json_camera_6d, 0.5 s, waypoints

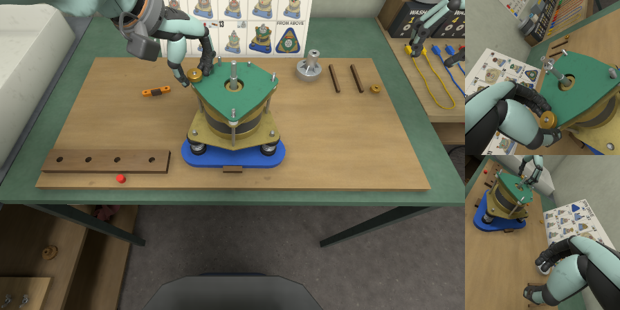R 302 -151 331, 0 48 87, -81 -51 28, 33, tips 12 17 104, 20 62 105, 5 62 105. L -64 -135 369, -1 50 87, -68 64 -37, 27, tips 14 -19 104, 21 -58 105, 6 -59 105. Base. Head 0 46. Camera 1239, 0 -49 -87
{"right": {"position": [0.302, -0.151, 0.331], "rotation": [-0.585, 0.709, -0.394, -0.811, -0.512, 0.283], "gripper": 0.033, "thumb": [0.012, 0.017, 0.104], "index": [0.020, 0.062, 0.105], "middle": [0.005, 0.062, 0.105]}, "left": {"position": [-0.064, -0.135, 0.369], "rotation": [0.736, 0.589, -0.334, -0.677, 0.635, -0.371], "gripper": 0.027, "thumb": [0.014, -0.019, 0.104], "index": [0.021, -0.058, 0.105], "middle": [0.006, -0.059, 0.105]}, "base": [0.000, 0.000, 0.000], "head": [0.000, 0.799]}

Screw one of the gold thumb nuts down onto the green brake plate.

{"right": {"position": [0.303, -0.151, 0.331], "rotation": [-0.585, 0.709, -0.393, -0.811, -0.512, 0.283], "gripper": 0.033, "thumb": [0.012, 0.016, 0.105], "index": [0.020, 0.062, 0.105], "middle": [0.005, 0.062, 0.105]}, "left": {"position": [-0.062, -0.135, 0.370], "rotation": [0.916, -0.351, 0.196, 0.402, 0.794, -0.457], "gripper": 0.028, "thumb": [0.014, -0.019, 0.104], "index": [0.021, -0.059, 0.105], "middle": [0.006, -0.059, 0.106]}, "base": [0.000, 0.000, 0.000], "head": [0.000, 0.799]}
